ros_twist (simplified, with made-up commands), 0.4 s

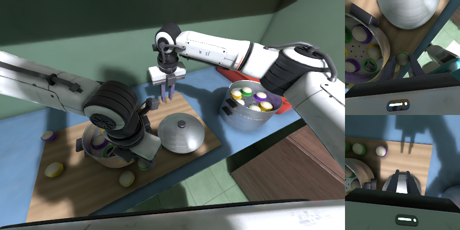R 559 -7 124, 16 5 -99, 31 -95 0, 24. L 282 78 99, 0 0 -100, -48 -88 0, 46. Base. Head -4 50. Camera 147 -6 489, 64 -4 -77, -7 -100 0

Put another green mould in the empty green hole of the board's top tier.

right_twist: {linear: {x: 0.000, y: 0.000, z: 0.000}, angular: {x: 0.00, y: 0.00, z: 0.00}}
right_gripper: {position: 0.024}
left_twist: {linear: {x: 0.049, y: 0.128, z: 0.161}, angular: {x: 0.01, y: 0.00, z: 0.32}}
left_gripper: {position: 0.042}
cmd_vel: {linear: {x: 0.000, y: 0.000}, angular: {z: 0.000}}
head: {pan: 0.00, tilt: 0.00}
